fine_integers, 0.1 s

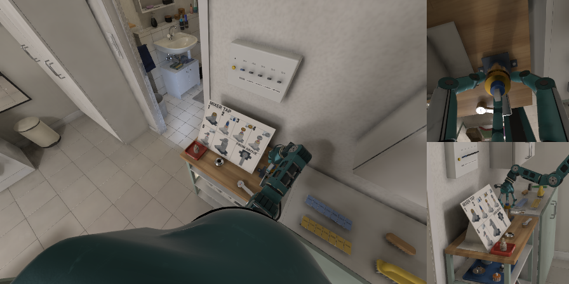R 572 -121 985, 0 -1 -100, -82 -57 0, 53, tips 0 -35 152, 30 17 152, -30 18 152. Base. Camera 98 28 1712, 55 23 -80, 39 -92 0
57180,-12065,98478,27738,-14608,47,5314,0,-3460,15180,3021,1744,15212,-3042,1756,15243,0,0,0

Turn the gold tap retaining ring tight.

57186,-12038,98452,30150,-8794,-61,5638,0,-3587,15179,3126,1811,15209,-3211,1838,15242,3,1,1
